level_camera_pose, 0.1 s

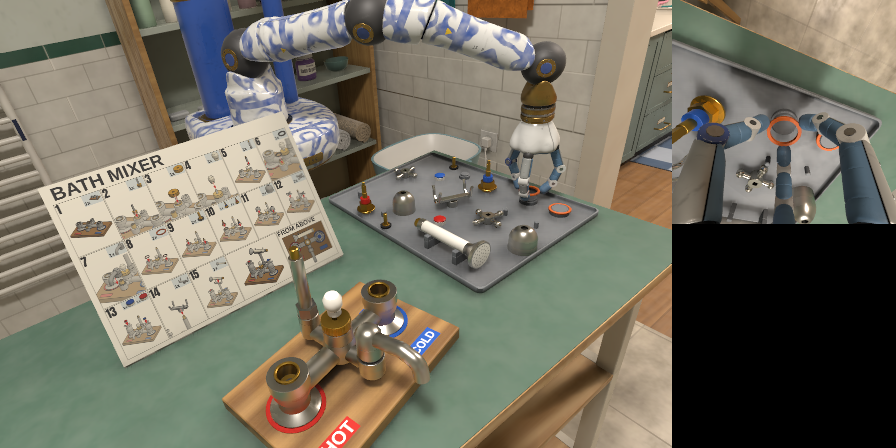R 349 460 809, 0 100 -1, 42 -1 -91, 39, tips 0 -27 146, 24 14 146, -24 14 146. Base. Camera 498, -7 52 85, 99 13 0
R587615452500600499542499409039t500500500i500500500m500500500 B500500500

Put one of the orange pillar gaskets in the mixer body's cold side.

R587613452500600500542499409038i499500500
